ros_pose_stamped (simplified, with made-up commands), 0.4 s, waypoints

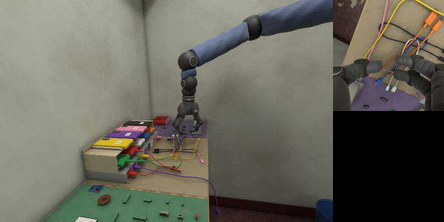R 810 -250 885, 9 -11 -99, 72 69 -1, 19, tips 0 -22 159, 15 20 160, -15 20 160. Base. Camera 495 499 1200, 49 -84 -23, -87 -49 -5
pose: {position: {x: 0.8105, y: -0.2503, z: 0.8848}, orientation: {x: 0.389, y: 0.918, z: -0.031, w: 0.064}}
gripper: {position: 0.0192}
thumb: {thumb_x: 0.0000, thumb_y: -0.0216, thumb_z: 0.1590}
index: {index_x: 0.0152, index_y: 0.0202, index_z: 0.1600}
middle: {middle_x: -0.0152, middle_y: 0.0200, middle_z: 0.1598}
base: {forward: 0.0000, left: 0.0000, turn_left: 0.000}

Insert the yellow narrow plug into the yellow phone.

pose: {position: {x: 0.7898, y: -0.3644, z: 0.8653}, orientation: {x: 0.579, y: 0.813, z: -0.040, w: 0.053}}
gripper: {position: 0.0190}
thumb: {thumb_x: 0.0000, thumb_y: -0.0224, thumb_z: 0.1590}
index: {index_x: 0.0152, index_y: 0.0199, index_z: 0.1599}
middle: {middle_x: -0.0152, middle_y: 0.0205, middle_z: 0.1601}
base: {forward: 0.0000, left: 0.0000, turn_left: 0.001}
